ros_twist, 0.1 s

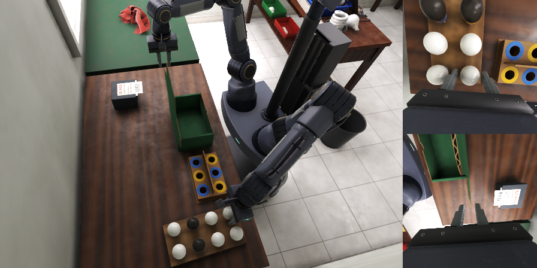R 434 -225 240, -1 0 -100, 99 -17 -1, 25. L 405 392 58, 20 -4 -98, -15 -99 1, 57. Camera 636 579 944, -25 -50 -83, -92 38 5

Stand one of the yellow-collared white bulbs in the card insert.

right_twist: {linear: {x: 0.000, y: 0.000, z: 0.000}, angular: {x: 0.00, y: 0.00, z: 0.00}}
right_gripper: {position: 0.025}
left_twist: {linear: {x: 0.000, y: 0.000, z: 0.000}, angular: {x: 0.00, y: 0.00, z: 0.00}}
left_gripper: {position: 0.042}
